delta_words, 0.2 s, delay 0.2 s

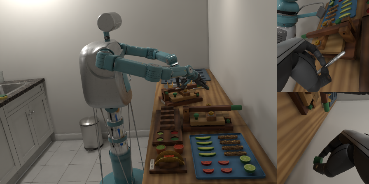R 407 546 1602, 69 70 -15, 21 0 98, 6, tips 15 32 124, 16 61 125, 6 45 63. L 247 554 1657, 0 100 0, -61 0 80, 0, tips 18 -36 107, 21 -53 108, 6 -45 63. Base. Camera 734, -3 31 95, 99 11 0

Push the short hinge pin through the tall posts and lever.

R away 1 tipaway 0 close 6t501510497i502491497m500500500 L away 1 tipaway 0t501495498i500506496m500500501 B471443448
